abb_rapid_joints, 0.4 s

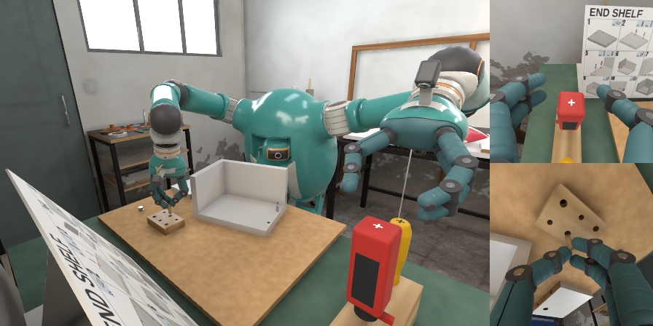R joints 131 33 -102 59 113 -94 107, 588 -80 77, -10 -23 -97, 53 -83 15, 0, tips 0 -8 145, 12 8 147, -12 5 145. L joints 108 95 -69 82 -79 41 -89, 706 424 268, 84 -21 -50, -24 -97 0, 61, tips 0 40 145, 12 -39 146, -12 -39 146. Torso joints 392. Base. Camera 1002 434 391, -79 -51 -32, -54 84 -3
T_ROB_R: MoveAbsJ [131.3,33.0,-102.1,58.9,113.3,-94.1,107.0], vmax, fine, tool0;
T_ROB_R: g_MoveTo 0.0;
T_ROB_R: Set_thumb [0.0,-8.2,145.0];
T_ROB_R: Set_index [11.5,8.4,147.0];
T_ROB_R: Set_middle [-11.5,4.7,145.0];
T_ROB_L: MoveAbsJ [108.4,94.5,-69.1,81.8,-79.0,41.3,-88.8], vmax, fine, tool0;
T_ROB_L: g_MoveTo 61.2;
T_ROB_L: Set_thumb [0.0,39.7,145.1];
T_ROB_L: Set_index [11.5,-38.7,146.3];
T_ROB_L: Set_middle [-11.5,-38.7,146.2];
Set_torso [391.7];
Set_base [0.0,0.0,0.0];

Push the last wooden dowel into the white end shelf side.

T_ROB_R: MoveAbsJ [133.6,22.9,-100.0,49.4,114.1,-97.9,101.8], vmax, fine, tool0;
T_ROB_R: Set_thumb [0.0,-3.7,143.1];
T_ROB_R: Set_index [11.5,1.6,144.1];
T_ROB_R: Set_middle [-11.5,4.7,144.9];
T_ROB_L: MoveAbsJ [108.5,94.3,-68.9,81.6,-79.1,41.8,-88.8], vmax, fine, tool0;
T_ROB_L: g_MoveTo 62.2;
T_ROB_L: Set_thumb [0.0,40.4,145.1];
T_ROB_L: Set_index [11.5,-39.0,146.3];
T_ROB_L: Set_middle [-11.5,-39.0,146.2];
Set_torso [393.6];
